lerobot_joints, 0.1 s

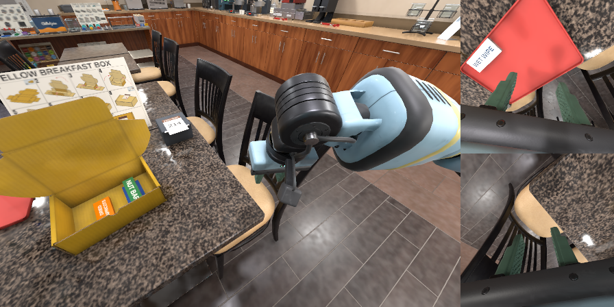R joints 124 31 -79 120 -99 98 -99, 467 -90 910, 26 2 -97, -11 99 -1, 40. L joints 121 88 -84 81 79 -89 62, 441 687 871, 8 19 -98, -93 37 -1, 60. Torso joints 316. Base. Head 0 44. Camera 224 0 1220, 72 0 -69, 0 -100 0
{"right_j1.pos": 123.6, "right_j2.pos": 30.7, "right_j3.pos": -79.2, "right_j4.pos": 119.6, "right_j5.pos": -99.2, "right_j6.pos": 97.9, "right_j7.pos": -99.2, "right_grip.pos": 37, "left_j1.pos": 121.4, "left_j2.pos": 87.6, "left_j3.pos": -83.8, "left_j4.pos": 81.2, "left_j5.pos": 79.0, "left_j6.pos": -88.6, "left_j7.pos": 61.8, "left_grip.pos": 55, "t1.pos": 316.1, "forward.pos": 0.0, "left.pos": 0.0, "turn_left.pos": 0.0, "pan.pos": 0.0, "tilt.pos": 44.0}

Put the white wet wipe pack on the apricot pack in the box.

{"right_j1.pos": 123.8, "right_j2.pos": 30.7, "right_j3.pos": -79.0, "right_j4.pos": 119.6, "right_j5.pos": -99.0, "right_j6.pos": 98.0, "right_j7.pos": -99.3, "right_grip.pos": 37, "left_j1.pos": 125.1, "left_j2.pos": 75.9, "left_j3.pos": -89.4, "left_j4.pos": 67.4, "left_j5.pos": 77.5, "left_j6.pos": -88.7, "left_j7.pos": 78.5, "left_grip.pos": 55, "t1.pos": 314.1, "forward.pos": 0.0, "left.pos": 0.0, "turn_left.pos": 0.0, "pan.pos": -0.1, "tilt.pos": 44.0}
